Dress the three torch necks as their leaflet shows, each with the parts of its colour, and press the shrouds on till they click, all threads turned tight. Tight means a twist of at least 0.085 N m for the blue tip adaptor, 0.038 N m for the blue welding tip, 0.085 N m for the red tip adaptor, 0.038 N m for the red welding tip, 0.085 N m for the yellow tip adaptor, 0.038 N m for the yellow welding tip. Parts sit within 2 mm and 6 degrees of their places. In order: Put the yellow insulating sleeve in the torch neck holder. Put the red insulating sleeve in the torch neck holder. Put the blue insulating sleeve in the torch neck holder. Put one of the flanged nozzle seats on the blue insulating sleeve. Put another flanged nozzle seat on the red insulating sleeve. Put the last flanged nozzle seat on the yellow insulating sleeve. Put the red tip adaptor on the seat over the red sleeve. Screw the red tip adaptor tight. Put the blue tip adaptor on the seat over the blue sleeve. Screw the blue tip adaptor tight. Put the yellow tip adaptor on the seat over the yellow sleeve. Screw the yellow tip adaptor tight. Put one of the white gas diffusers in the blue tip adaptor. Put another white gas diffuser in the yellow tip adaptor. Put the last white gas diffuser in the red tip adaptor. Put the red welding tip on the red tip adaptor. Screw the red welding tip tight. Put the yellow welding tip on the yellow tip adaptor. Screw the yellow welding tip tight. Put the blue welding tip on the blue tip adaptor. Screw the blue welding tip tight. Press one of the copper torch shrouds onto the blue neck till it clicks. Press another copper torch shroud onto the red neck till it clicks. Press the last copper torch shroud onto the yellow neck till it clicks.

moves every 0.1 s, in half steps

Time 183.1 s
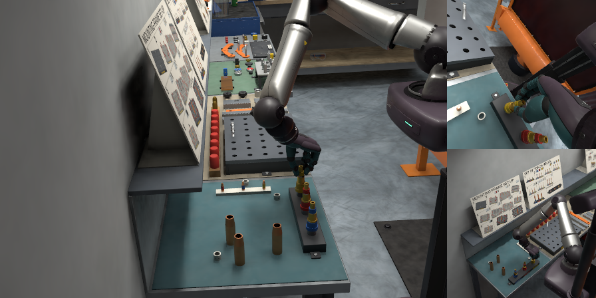C526 R544656534500600501587499549010t516534624i524558625m506558625r490543556l478542551e556546572

hold
Rt498518494
hold
Rt498513496i499497499m500493497
R504500499499494501500t500504499i500499500m500498499
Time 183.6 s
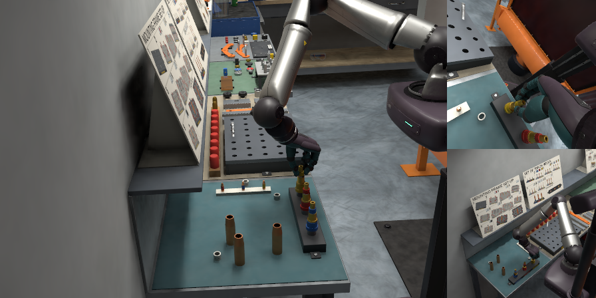C526 R544656534500600501588499548010t515533625i523558625m506558625r490543556l478542551e556546572

R506500497497490500500t500499500i500501500m500501500
R506500497497486500500t500497500i500504500m500503500
R506500497499480501500t499495500i500506500m500507500
R503500497499458501500t499496499i500507500r500498504l500498504
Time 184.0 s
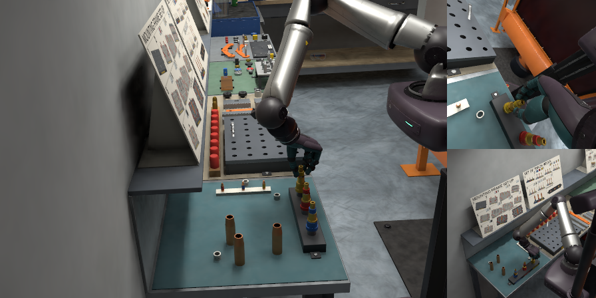C526 R545656534500600500583500555019t515529625i524563625m506563625r490543556l478542551e556546571

R501500499500430500500i500504500r500499504l500499503
R499500499500400500500t500499500r500498507l501498506
R499500499500380500500t500501500l501499504e490474457
R501498499500370500500r500499505l501499504
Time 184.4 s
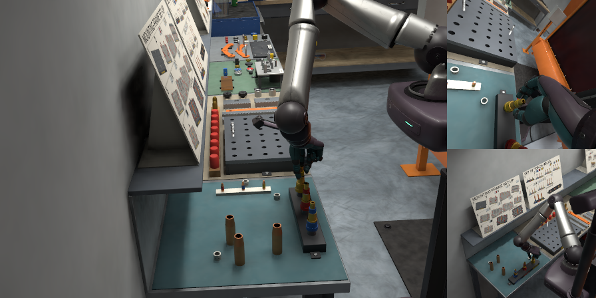C526 R545657533500600500541500591023t515527624i524565625m506566625r490540563l479539557e554543565

R503498500501366501500t500501500r500500502e503466472
R504498499501366501500r500500502l500500502
R504498499500366500500
R504498499500366500500e525460509
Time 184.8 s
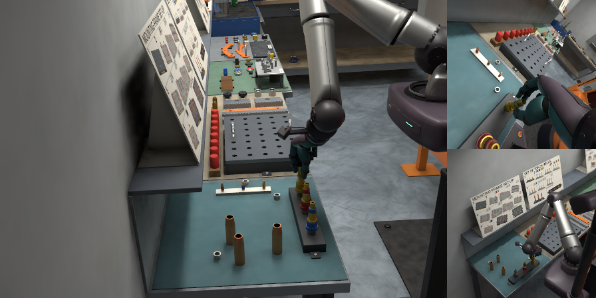C526 R545657533500600500465500594023t515528624i524565625m506566625r490540566l478539560e555536561

R504498502500366500500
R504498502499366501500
R504498502499366501500e558462555
R506498500499366501500
